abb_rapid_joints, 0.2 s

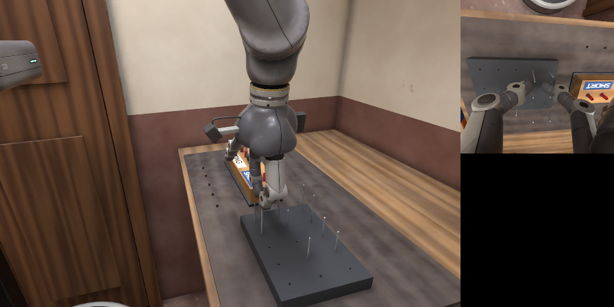R joints 34 51 14 101 -18 37 -116, 566 -181 129, 0 12 -99, 2 99 12, 13, tips 0 -19 175, 30 124 157, 0 17 178, -30 124 157. Torso joints 924. Camera 399 -584 397, 24 89 -40, 96 -27 -3
MoveAbsJ [34.2,51.1,14.1,100.8,-18.1,37.2,-115.8], vmax, fine, tool0;
g_MoveTo 13.1;
Set_thumb [0.0,-19.2,175.5];
Set_index [30.3,124.4,157.0];
Set_middle [0.0,17.2,177.9];
Set_ring [-30.3,124.4,156.9];
Set_torso [924.1];

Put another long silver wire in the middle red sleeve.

MoveAbsJ [34.0,52.3,13.9,100.3,-18.1,36.4,-115.4], vmax, fine, tool0;
g_MoveTo 13.4;
Set_thumb [0.0,-19.0,175.5];
Set_index [30.3,124.4,156.9];
Set_middle [0.0,17.0,177.8];
Set_ring [-30.3,124.1,157.5];
